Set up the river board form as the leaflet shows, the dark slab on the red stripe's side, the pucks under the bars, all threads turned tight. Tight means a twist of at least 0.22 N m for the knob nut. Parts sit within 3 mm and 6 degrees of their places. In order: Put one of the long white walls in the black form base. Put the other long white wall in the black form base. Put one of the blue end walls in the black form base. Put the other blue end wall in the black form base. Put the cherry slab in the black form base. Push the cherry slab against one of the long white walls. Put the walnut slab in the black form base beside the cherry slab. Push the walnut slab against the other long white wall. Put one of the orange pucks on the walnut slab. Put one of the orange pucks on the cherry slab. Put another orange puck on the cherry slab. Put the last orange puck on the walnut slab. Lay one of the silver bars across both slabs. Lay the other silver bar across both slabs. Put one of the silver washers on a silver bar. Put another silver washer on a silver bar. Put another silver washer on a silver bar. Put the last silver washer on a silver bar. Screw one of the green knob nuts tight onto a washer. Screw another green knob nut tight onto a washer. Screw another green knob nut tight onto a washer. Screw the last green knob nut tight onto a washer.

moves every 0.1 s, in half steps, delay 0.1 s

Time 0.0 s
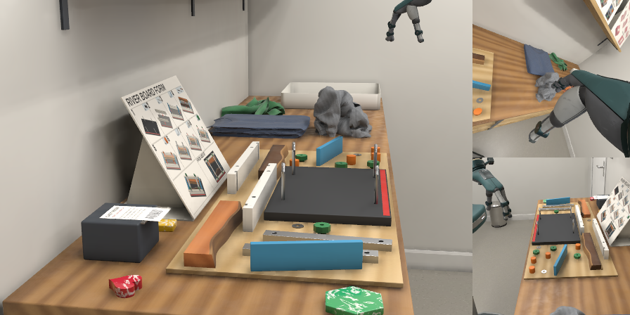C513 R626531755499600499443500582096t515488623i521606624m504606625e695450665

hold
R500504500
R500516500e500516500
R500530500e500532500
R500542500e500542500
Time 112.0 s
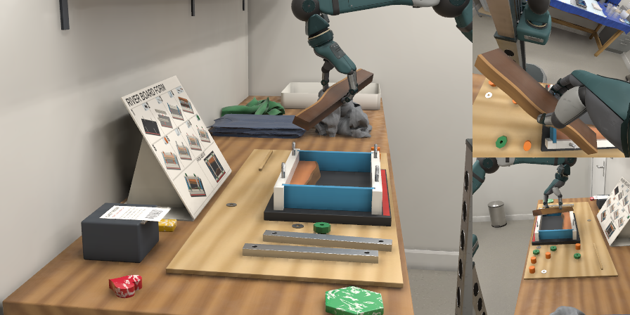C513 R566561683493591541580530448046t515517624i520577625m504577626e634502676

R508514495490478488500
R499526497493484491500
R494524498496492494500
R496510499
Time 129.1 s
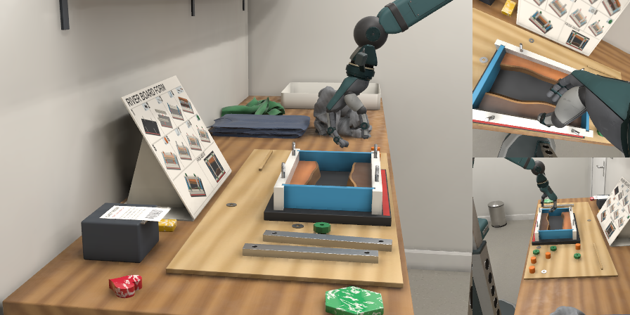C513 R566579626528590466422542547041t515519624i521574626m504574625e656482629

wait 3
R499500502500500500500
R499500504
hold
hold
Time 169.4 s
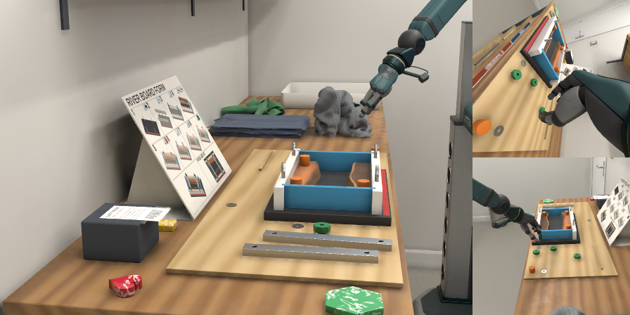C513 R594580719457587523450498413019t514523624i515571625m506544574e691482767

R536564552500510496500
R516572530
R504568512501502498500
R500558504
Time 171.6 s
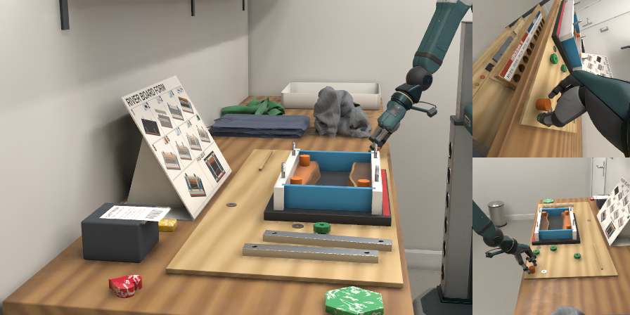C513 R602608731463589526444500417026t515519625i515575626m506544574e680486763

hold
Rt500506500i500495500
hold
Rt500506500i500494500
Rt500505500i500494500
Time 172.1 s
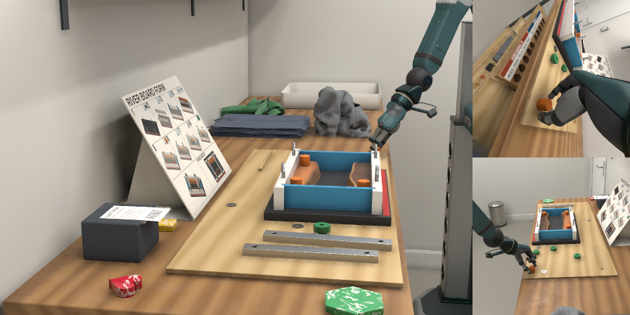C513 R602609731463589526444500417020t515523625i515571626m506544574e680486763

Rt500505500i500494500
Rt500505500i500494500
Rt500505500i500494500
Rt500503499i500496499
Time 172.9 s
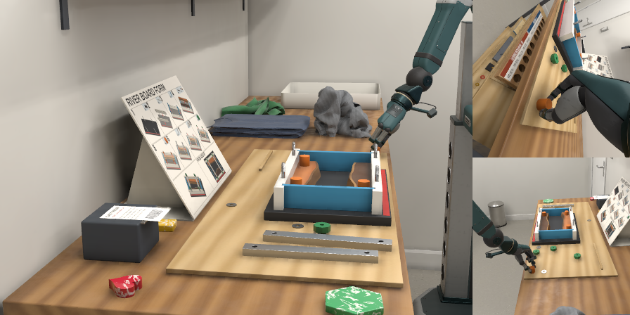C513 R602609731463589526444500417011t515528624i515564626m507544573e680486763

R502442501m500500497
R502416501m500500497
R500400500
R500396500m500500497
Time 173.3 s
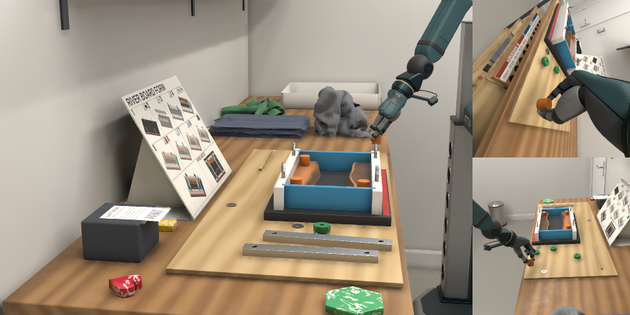C513 R603597731462589526444500417010t515529624i516564626m507544569e689482767

R498404493
R494416483500498500500
R489436468500494500500m500500497
R484454451500490500500
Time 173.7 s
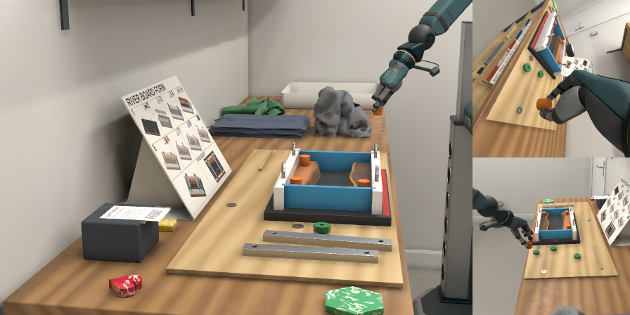C513 R602576729462589525445500417010t515529624i516564626m507544566e702479773

R478472429500488500500
R472488410500486500500m500501498
R468496398500484500500
R470500394500484500500
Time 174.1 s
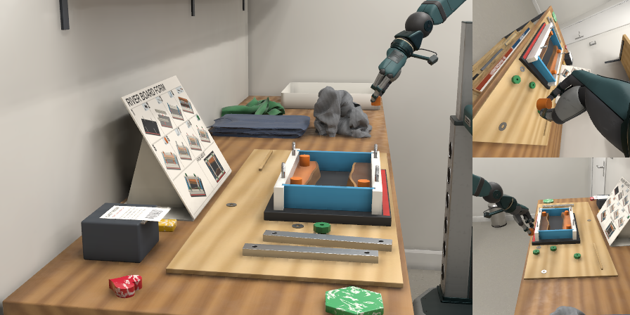C513 R597569715460589522452500412011t515529624i516564626m507545563e697480769

R471500392498486499500
R471500390497486501500
R471502390499486502500
R471502392499488502500
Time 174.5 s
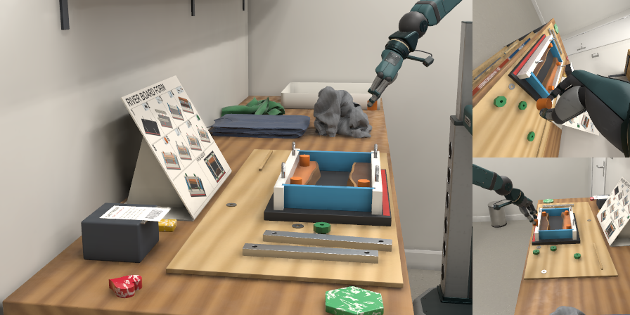C513 R590569692459589518461501408011t515529624i516564626m507545562e686485758

R471500392497490501500
R471500392497490501500
R472506399499490502500
R475516413499492502500
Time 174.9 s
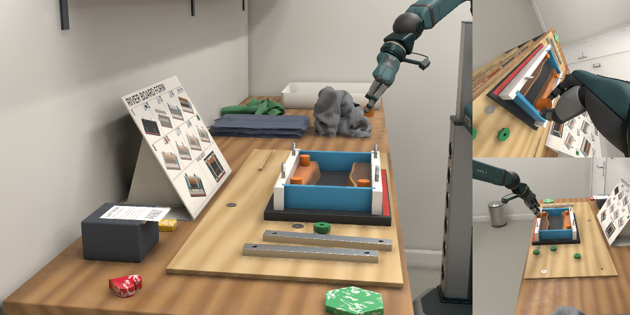C513 R584569670457589515469501405011t515529624i516564626m507545562e675494746

R482530431497494501500
R487548450497496501500
R493558467
R496562481
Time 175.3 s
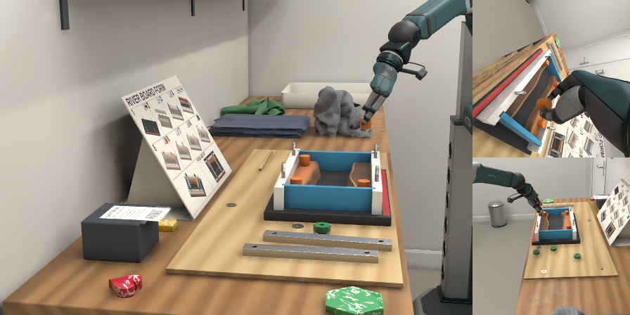C513 R579575655457589513473501404011t515529624i516564626m507545562e668505736

R498556493
R501546498
R502532501
R502514501
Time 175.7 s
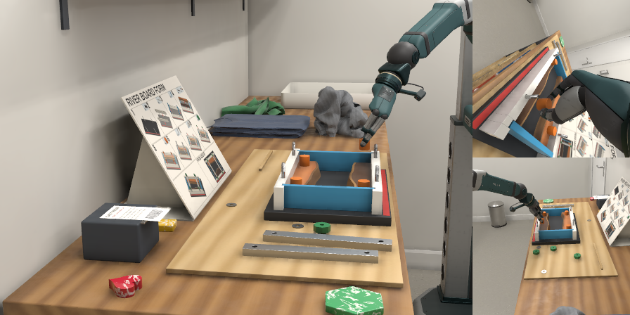C513 R578587652457589512474500404011t515529624i516564626m507545562e666510733

hold
hold
R498512499498502499500
R496524500496504499500
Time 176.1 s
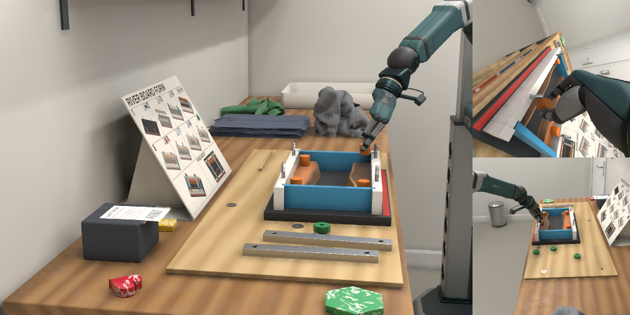C513 R579589652456589512474500403011t515529624i516564626m507545562e665510732

R496532500496504499500
R499530502
R500524500
R500518500
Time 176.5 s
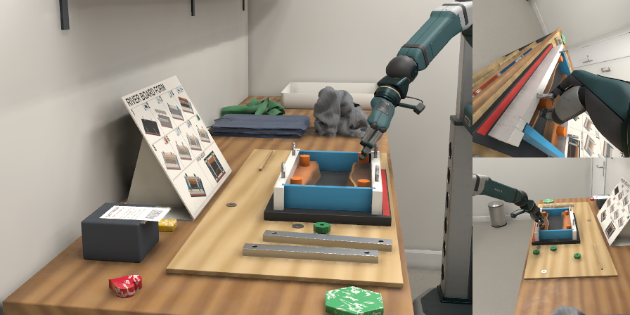C513 R578595652457590511471498404011t515529624i516564626m507545562e664512731

R500510500t502511498
hold
hold
hold
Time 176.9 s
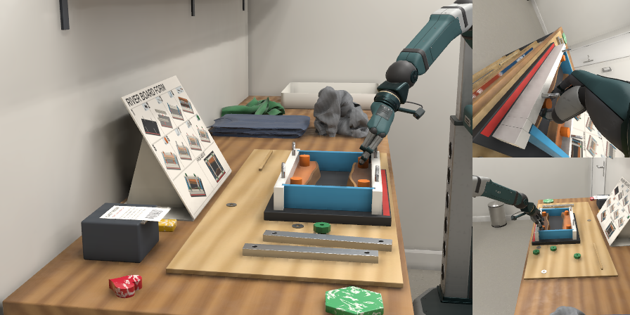C513 R578597652457590511471498404011t516529625i516564626m507545562e664513731

R500502500t501509498i500491498
Rt500503499i500497499
Rt500499500i500501500
Rt500497500i501503500
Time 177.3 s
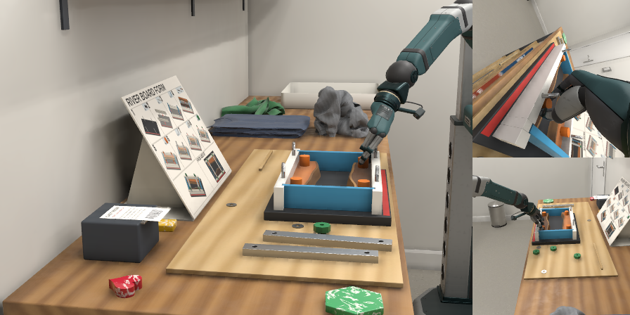C513 R578597652457590511471498404011t515529625i515564626m507545562e664513731

Rt501495500i501505500
Rt500493500i500506500m500499505
Rt500496500i500504500m500498507
Rm500499508
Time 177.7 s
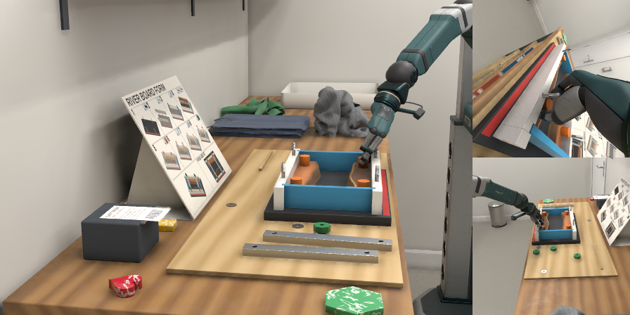C513 R578598652457590511471498404019t516524625i516570626m507545563e664513731

R500496500m499500506
R498476499t500501500m499500505
R494456500i499500500
R474440501502496507500m500500502
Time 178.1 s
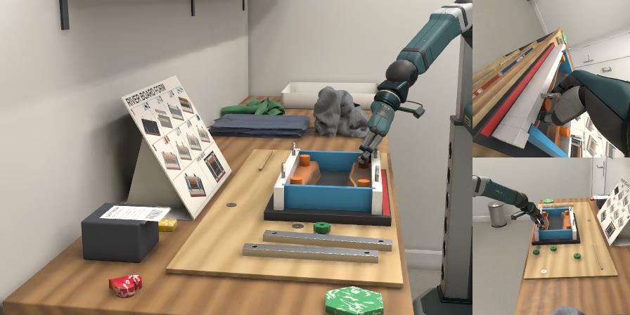C513 R578596652457590511471498404021t516522625i516571626m506544572e664513731

R453434499505492515500
R441448499506490517500
R434468500507490520500
R437482502507490520500
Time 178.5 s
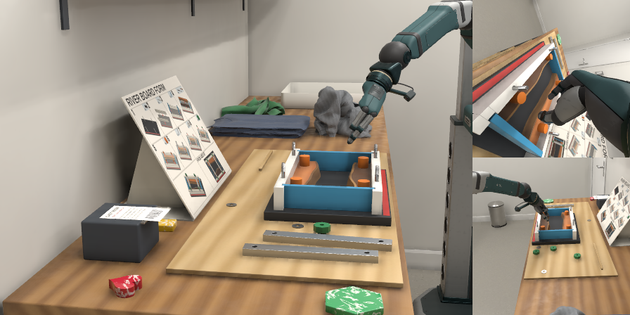C513 R569583652449586511476499403020t516523625i515572626m506543574e662513732

R449486500506492517500
R470490499
R489498502500498504500
hold
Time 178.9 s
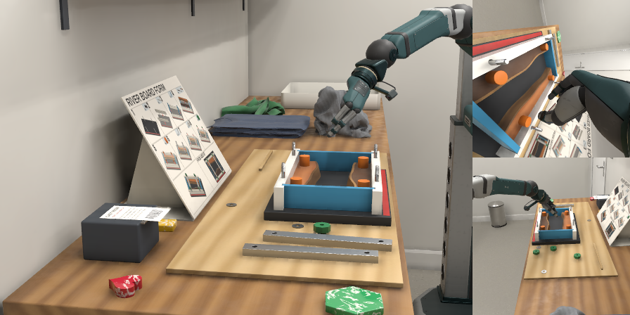C513 R558580652440579511482500402020t516523625i515572626m506543574e658519731

hold
hold
B504500500
B512500500
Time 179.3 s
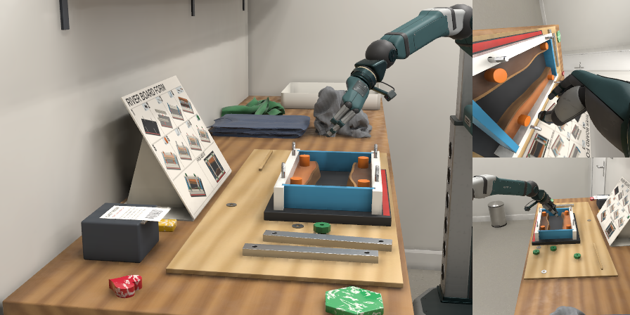C513 R558580652439578511482500402020t516523625i515572626m506543574e658519731

B522500500
B531500500
B538500500
B545500499
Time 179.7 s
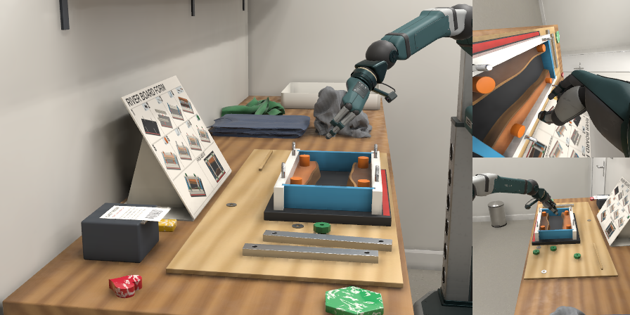C513 R556580644439578511482500402020t516523625i515572626m506543574e656519723

B552500499
B558500499
B563500499
B567500499
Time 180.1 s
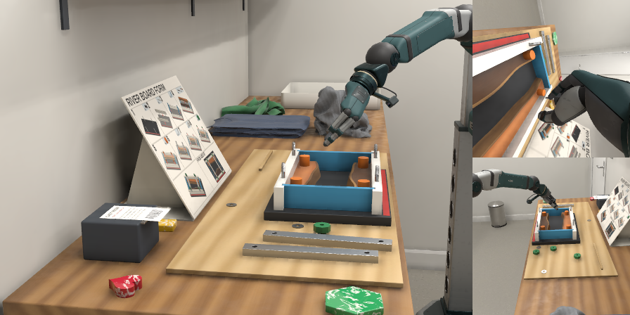C513 R552580623439578511482500402020t516523625i515572626m506543574e652519702

B569500499
B570500499
B571500499
B569500499
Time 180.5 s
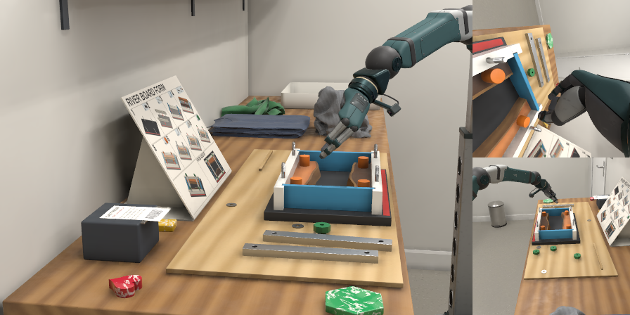C513 R546580594439578511482500402020t516523625i515572626m506543574e647519673

B567500499
B564500499
B559500500
B553500500
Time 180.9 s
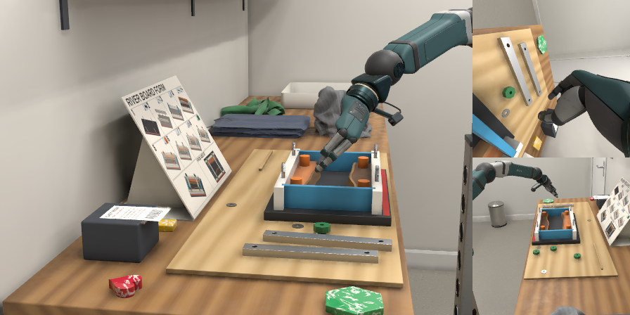C513 R540580565439578512482500402020t516523625i515572626m506543574e641519644

B547500500
B540500499
B532500499
B523500500
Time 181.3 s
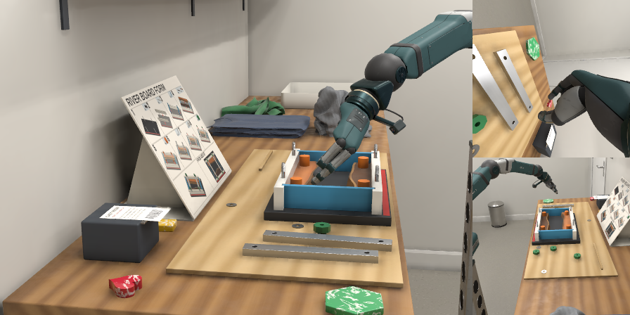C513 R536580545439578512482500402020t516523625i515572626m506543574e637519624

B515500500
hold
hold
hold
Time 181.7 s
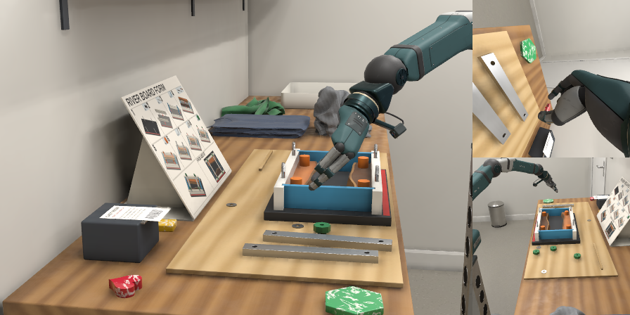C513 R535580538439578512481500402020t516523625i515572626m506543574e636519617

hold
hold
hold
hold
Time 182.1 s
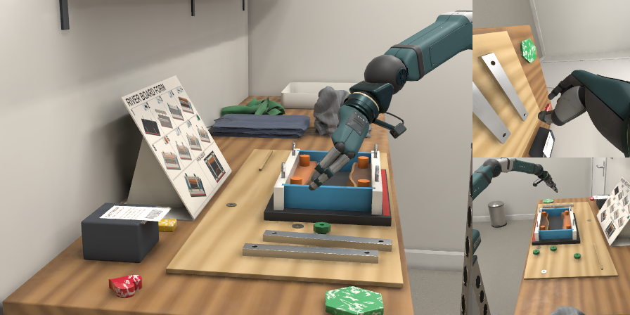C513 R535580538439578512482500402020t516523625i515572626m506543574e636519617

R499518497t499496500i500503500
R496538494
R494558489501500498500
R492566488
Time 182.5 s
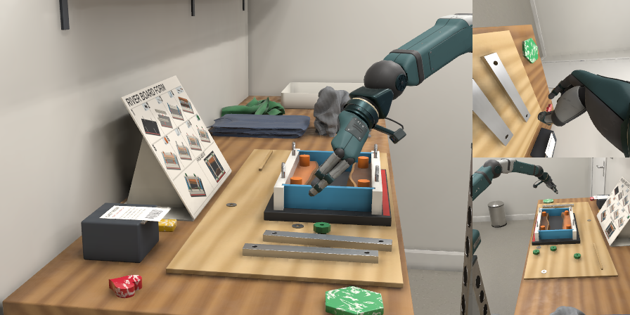C513 R535584538439579512482500402023t515520625i515574626m506544574e635521616

R494566489498502499500
R495558490498502499500
R497550492
R497540492500500500500
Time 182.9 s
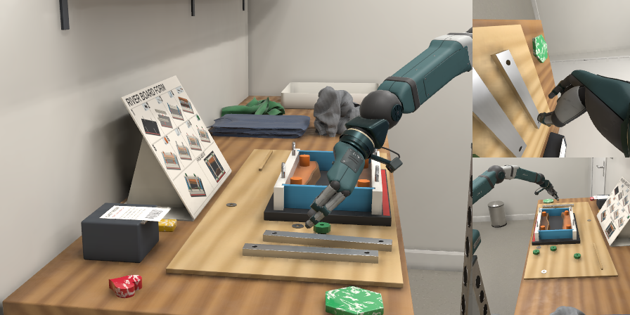C513 R533597536440579512481500402025t515519625i515575626m506544574e632530613

R498522495
hold
hold
hold
R500520500
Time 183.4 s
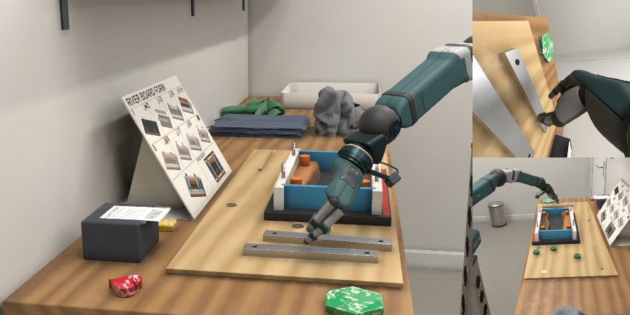C513 R532603535441580511481500402025t515519625i515575626m506544574e631533612

R500538500501500498500
R500542500
R500530500
R500516500
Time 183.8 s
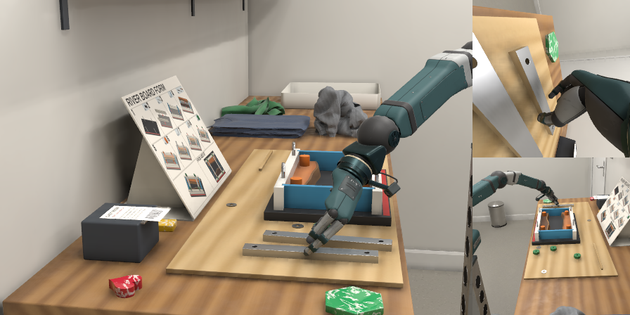C513 R532609535441580512481500402025t515519625i515575626m506544574e630537611

hold
hold
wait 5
Rt500507500i500493500
hold
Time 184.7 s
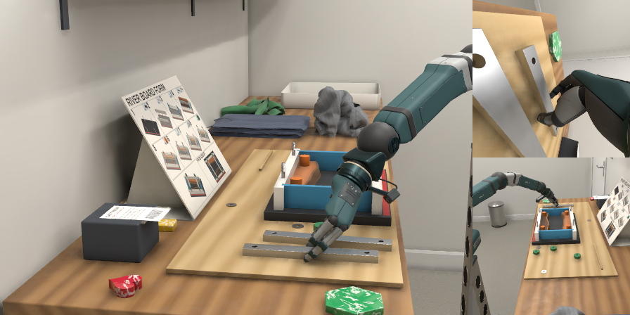C513 R532611534441580512481500402025t515519625i515575626m506544574e630538611

Rt500507500i500493500
Rt500506500i500493500
Rt500506500i500493500
Rt500502499i500497499
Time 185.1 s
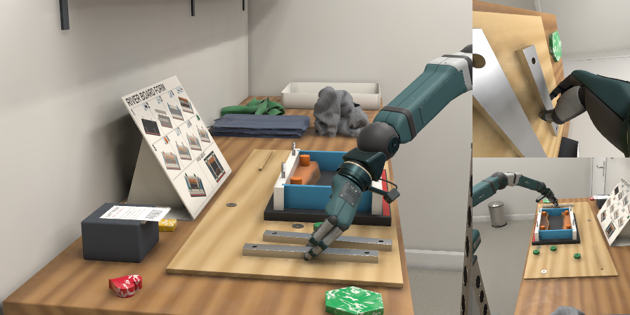C513 R532611534441580512481500402014t515526625i515567626m506544574e630538611

Rt501510497i502489497m500500499
Rt502519494i503481493m500500497
Rt503524492i504476491
Rm500500497
R500488500t502524492i503476491m500500497
R500470500i503476491m500500497
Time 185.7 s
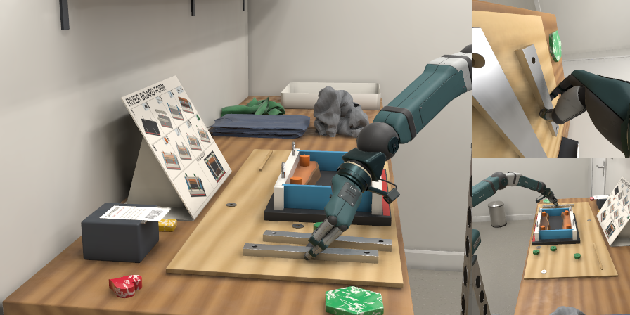C513 R532611534441580512481500402011t515528624i516565626m506544571e630538611

R500444500m500500497
R501424503
R503412503m500500497
R505414504
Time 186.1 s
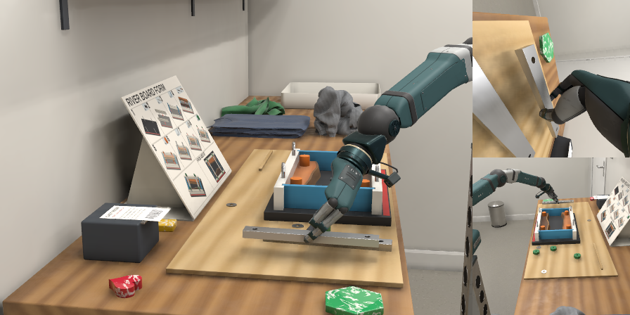C513 R532601534441580512481500402011t516528624i515565625m506544568e631533612

R510422506m500500497
R520434510
R527448514
R532466517498500499500m500501498
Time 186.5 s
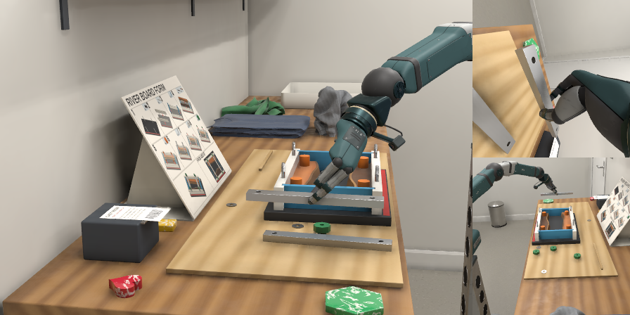C513 R535584536441580512481500402011t516528624i515565625m506544564e634523615

R527482514
R514492508
hold
hold
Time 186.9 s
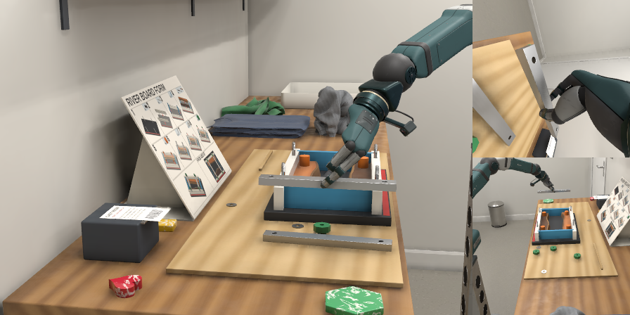C513 R540579538441580511481499402012t516528624i515565625m506545563e638515618

hold
B497500500
B489500500
B476500501
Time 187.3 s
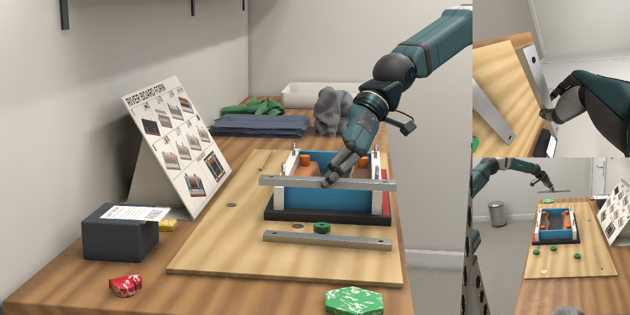C513 R540580539441580511481500402012t516528624i515565625m506545563e638515618

B463500501
B453500502
B445500502
B440500502
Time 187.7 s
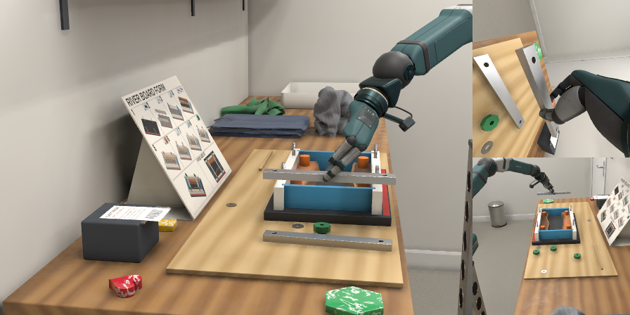C513 R543580553441580511481500402012t516528624i515565625m506545563e641515632

B437500502
Rt500524492 B436500503
B438500503
B444500502
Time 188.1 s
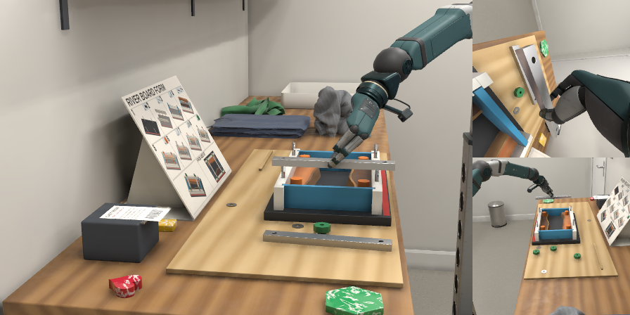C513 R549580578441580511482500402012t515528624i515565625m506545563e647515658

B453500502
B463500502
B474500501
B486500500
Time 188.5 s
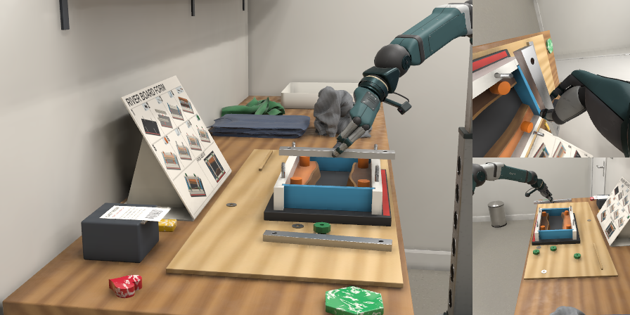C513 R553579598441580510482499402012t514528624i515565625m506545563e651515678

hold
hold
hold
hold
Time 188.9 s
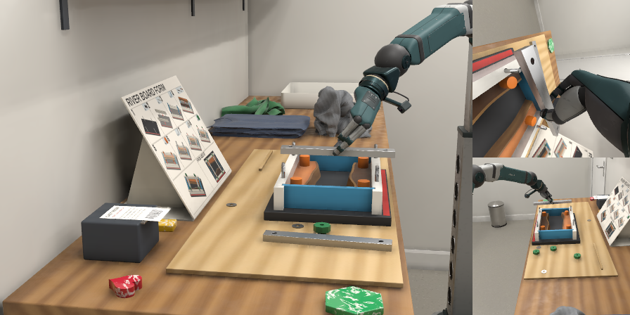C513 R554580601441580510483500402012t514528624i515565625m506545563e651515682

R492504503
R486512503500502500500
R483516504
R485510505500502500500
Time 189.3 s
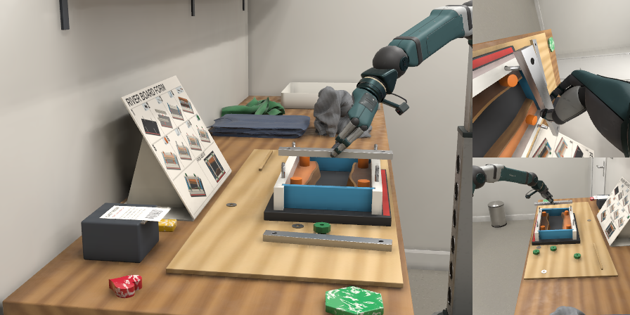C513 R553581601441580511482500402012t514528624i515565625m506545563e650517681

R492506503
hold
hold
hold
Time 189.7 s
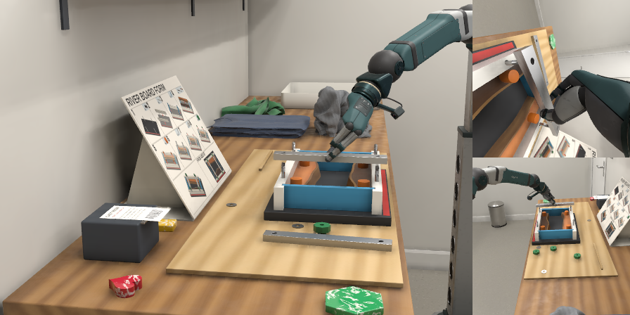C513 R550583602442580511481500402012t514528624i515565625m506545563e649519681

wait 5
R500500500499502497500
R501502498497504497500
R500504500498502499500
R500506500
